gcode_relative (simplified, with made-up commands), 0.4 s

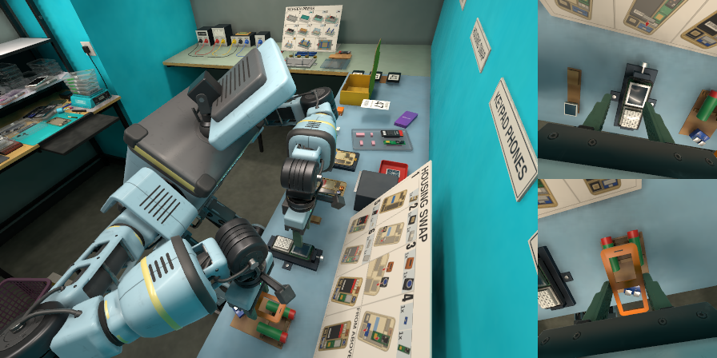R 417 -313 88, 1 -1 -100, -1 -100 1, 49. L 450 -106 80, 0 0 -100, -1 -100 0, 52. Base. Camera 597 -514 672, -36 65 -67, 91 40 -10

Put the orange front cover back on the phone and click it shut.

T1 G91 G1 X3.7 Y75.1 Z0.0 A0.0 B0.0 C0.0 S39.5
T2 G91 G1 X-14.3 Y88.0 Z4.0
